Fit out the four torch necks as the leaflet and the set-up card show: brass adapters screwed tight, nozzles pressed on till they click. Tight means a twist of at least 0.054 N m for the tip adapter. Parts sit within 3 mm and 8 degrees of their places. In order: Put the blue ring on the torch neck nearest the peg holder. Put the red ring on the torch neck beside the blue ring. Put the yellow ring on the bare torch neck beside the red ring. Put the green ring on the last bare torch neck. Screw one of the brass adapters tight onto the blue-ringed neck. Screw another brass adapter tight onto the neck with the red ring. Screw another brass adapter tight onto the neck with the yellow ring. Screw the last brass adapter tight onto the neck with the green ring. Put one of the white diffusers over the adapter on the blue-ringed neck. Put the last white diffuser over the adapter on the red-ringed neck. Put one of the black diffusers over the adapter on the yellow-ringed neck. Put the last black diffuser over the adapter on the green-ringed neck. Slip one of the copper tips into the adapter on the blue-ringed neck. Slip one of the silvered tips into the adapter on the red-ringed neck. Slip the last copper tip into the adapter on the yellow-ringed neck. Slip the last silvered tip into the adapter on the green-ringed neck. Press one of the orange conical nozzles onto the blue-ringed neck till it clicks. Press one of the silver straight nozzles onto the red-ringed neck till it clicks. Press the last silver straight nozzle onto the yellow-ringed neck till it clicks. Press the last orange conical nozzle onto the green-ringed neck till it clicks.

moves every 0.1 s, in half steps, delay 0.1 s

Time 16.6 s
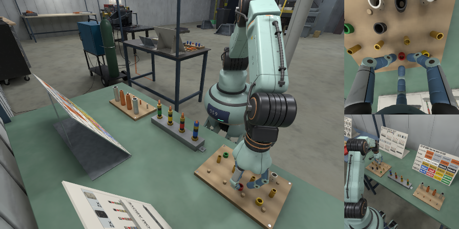C534 R554612330500600500510500400027t500479646i519511646m481510646e563505404

R501516502
R500506500
Rt500504500i496498500m504498500
Ri496498500m504498500
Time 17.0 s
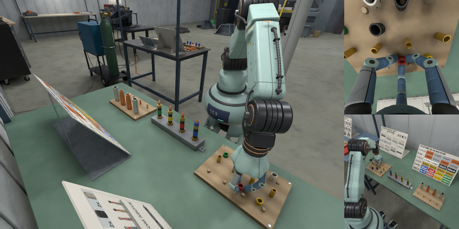C534 R554616331500600500510500400020t500482646i516509646m485509646e563506403

Rt500504500i496498500
Rt500499500i499499499m501499499
R500498500t500504498i493496496m507496496
R500480500t500509495i488492492m513493492
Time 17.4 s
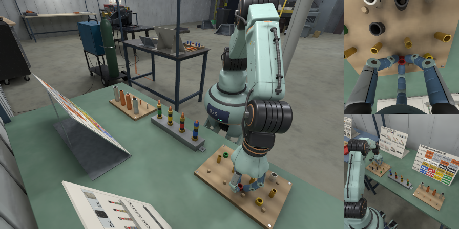C534 R554616331500600500510500400016t500484647i514508647m486508647e563506403

R498460504t500513494i485491491m516491491
R489444520501498502500
R476438539501496502500m514492492
R463438555500494500500
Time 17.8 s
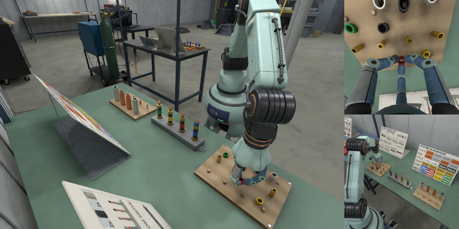C534 R553608332500600500510500401013t500485646i512507645m488507646e563502407

R454446567502494499500
R450450574502494499500
R451456576502494499500
R447460578501494502500
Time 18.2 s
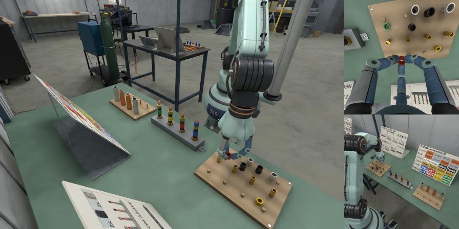C534 R543596346500600500515500401013t500485646i512508645m488507646e560490420

R447464578501494502500
R447466578503494500500
R446468579503494500500
R444470581503494500500
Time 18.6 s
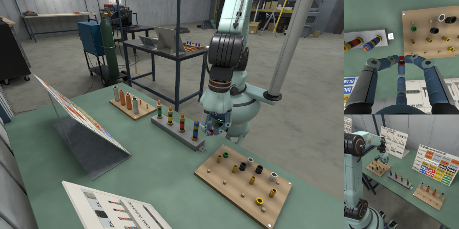C534 R532587364500600499519499402013t500485646i512508645m488507646e558481434

R445474582501494502500
R445480582501494502500
R445486582503494500500
R453502569503496500500
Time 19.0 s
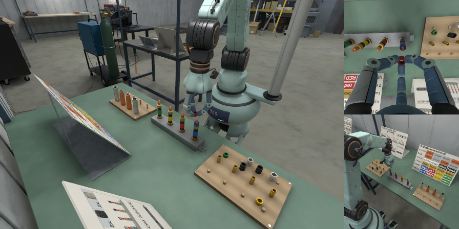C534 R520581382500600499524499403013t500485646i512508645m488507646e559476447

R463518552500496500500
R481524528
R494524509503500500500
R499516498
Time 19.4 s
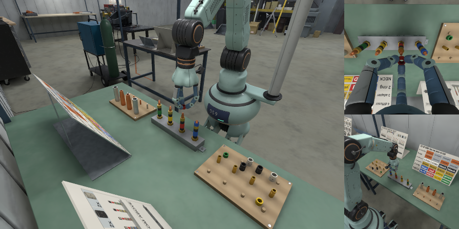C534 R512584394501600499527499404013t500485646i512508645m488507646e558475451

R499506498
R500502500t500512494i487491492
hold
hold
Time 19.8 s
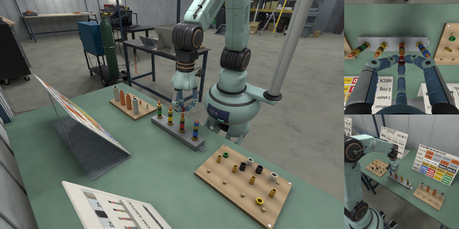C534 R512586393500600500527500404013t500485646i512507645m488507646e557475449

hold
R500504500
R501508502
R501510502
R500510500
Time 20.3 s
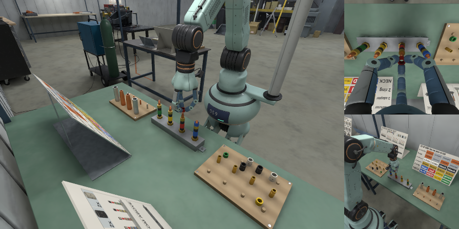C534 R512587394500600500527500404013t500485646i513507645m488507646e557476449

R500510500
R500510500
R500510500
R500508500
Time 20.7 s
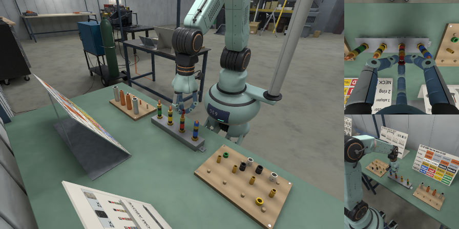C534 R512589394500600500527500404013t500485646i513507645m488507646e556476448

R500508500
R500510500
R500510500
R500510500
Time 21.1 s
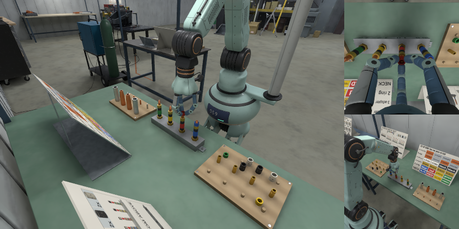C534 R512591394500600500527500404013t500485646i513507645m488507646e556477447

R500510500
R500510500
R500510500
R500510500
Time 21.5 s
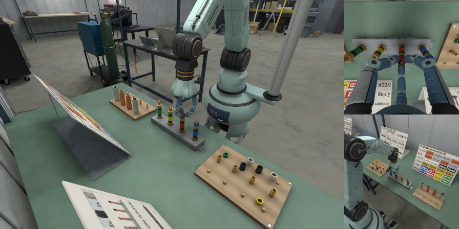C534 R512593393500600500527500404013t500486646i513507645m488507646e555477446

hold
R500500500
hold
hold
hold
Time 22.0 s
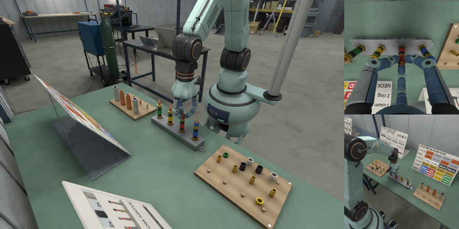C534 R512594393500600500527500404013t500486646i513507646m488507646e554478446

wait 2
Ri488491493m513493493
Rt500506497i494496497m506496497
R500500500t500499500i500501500m499500500
Rt500497500i502501500m498501500
Rt500496500i504502500m497502500
hold
Ri502501500m498501500
Rt500498500i502501500m497502500
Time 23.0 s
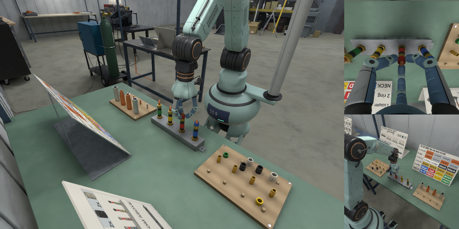C534 R512594393500600500527500404020t500482646i516509646m485508646e555478446

Rt500498501
Ri502501501m498501501
Rm499501501
Rt500499500
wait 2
R500486500
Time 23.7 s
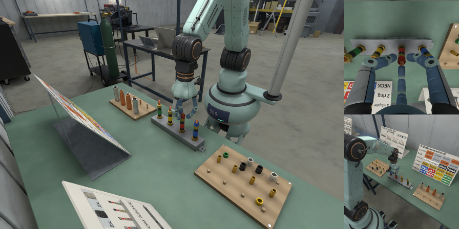C534 R512594393500600500527500404027t500479647i519511647m482511647e555478446

R500464500
R506452491
R517450479
R534464454500502500500
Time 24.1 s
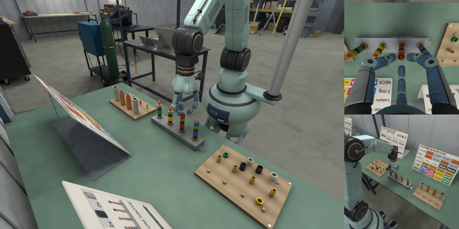C534 R512588393500600500527500404027t500478646i519511647m482511647e557476449

R548482430
R558496415500502500500
R560508412499504498500
R561514413499504498500
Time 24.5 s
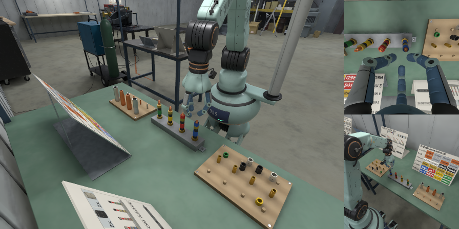C534 R522583379499600501525501403027t500478646i519511647m482511647e559477445

R560516414499504498500
R560518414
R560522414497502500500
R560526414497504500500
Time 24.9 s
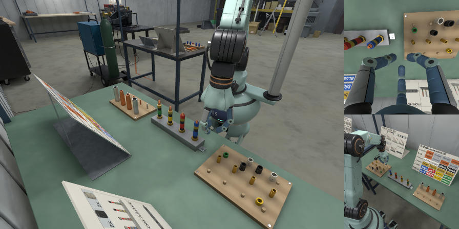C534 R535586360500600501523501403027t500478646i519511647m482511647e559482432

R558528415499504498500
R558532415
R558534415497502500500
R556538419497504500500
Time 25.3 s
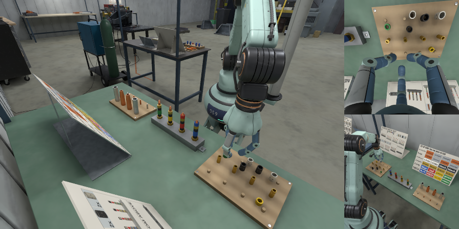C534 R548592341500600501520501402027t500478646i519511647m482511647e562492417

R555542422
R547548431497502500500
R539554444497502500500
R524548464
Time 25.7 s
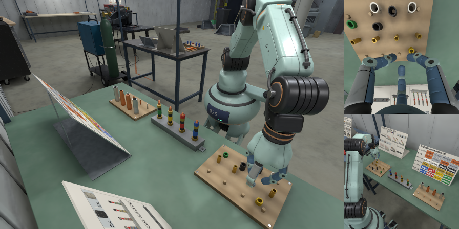C534 R560601324500600501518501402027t500478646i519511647m482511647e567505403

R509536484500502500500
R502524496
hold
R498502501
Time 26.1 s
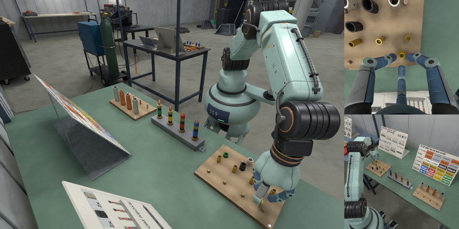C534 R564610319500600501517501401027t500478646i519511647m482511647e568512398

hold
hold
R500502500
R501510502
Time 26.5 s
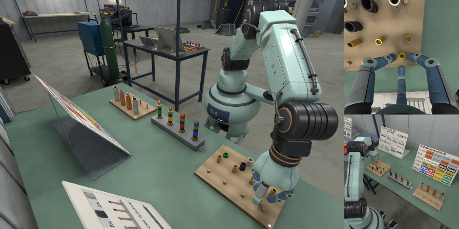C534 R563610319500600500517500401027t500478646i519511647m482511647e568512398

R501520502
R500524500
R500524500t500505500i496497500m505497500
R500516500
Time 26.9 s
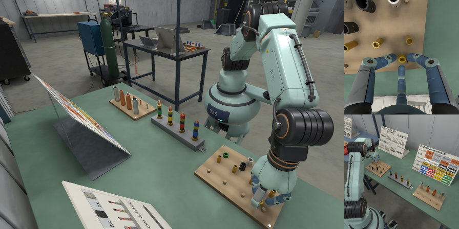C534 R564614319500600501517501401027t500478646i519511647m482511647e568513397

Rt500505500i495497500
Rt500505500i495497500m505497500
R500500500t500505500i495497500m505497500
Rt500501500i498499499m502499499
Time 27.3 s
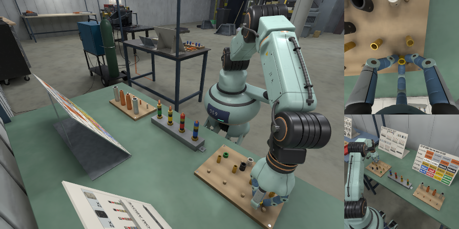C534 R564615319500600500517500401016t500484647i514508647m487508647e568514397

Rt500505497i492496495m507496495
R500498500t500510494i486492491m513492491
R500478500t500513493i483490489m517490489
R498456504i484491491
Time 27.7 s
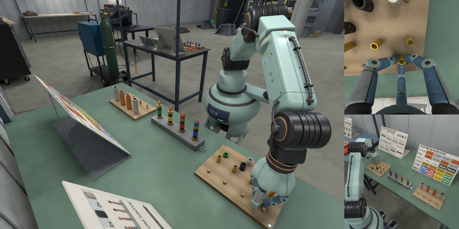C534 R564615319500600501517501401013t500485646i513507646m488507646e568514397

R483442521497498500500m516491491
R467436543
R451440563500498500500i485491491
R444452573
